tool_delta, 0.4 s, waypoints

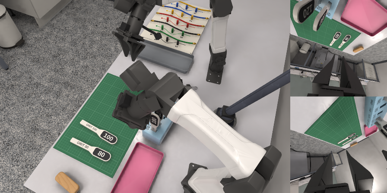R -62 655 620, -40 72 -57, 65 -21 -73, 44. L -37 618 303, -53 84 13, -21 2 -98, 22. Camera 836, 0 84 55, 100 0 0

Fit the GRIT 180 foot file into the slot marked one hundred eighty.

R500501500500500500500 L491548512487502482500
